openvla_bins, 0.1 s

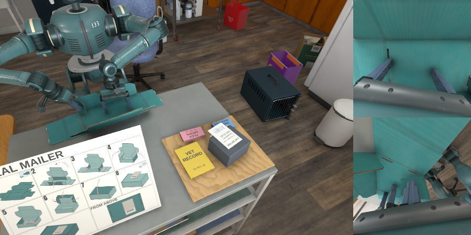R -452 -44 1015, 38 46 80, -88 -9 47, 0. L -283 -41 1067, 5 81 58, -96 19 -19, 100. Base. Camera 757, 0 -69 -72

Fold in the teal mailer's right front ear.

135 125 132 125 124 131 0 128 128 128 128 128 128 231 128 128 128
